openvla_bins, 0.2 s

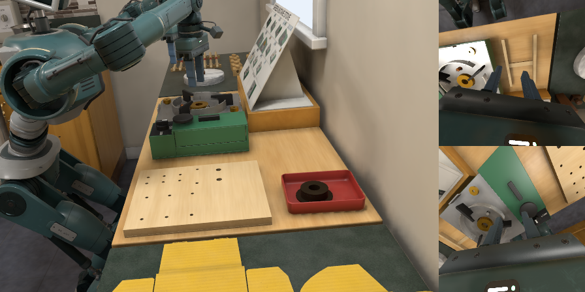R -64 -183 1160, 9 91 41, -38 41 -83, 41. L -150 -307 1468, 7 91 41, 33 -41 85, 41. Base. Camera 506, -8 -91 -41

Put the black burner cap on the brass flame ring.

104 143 115 122 77 104 96 132 119 139 128 128 128 96 128 128 128
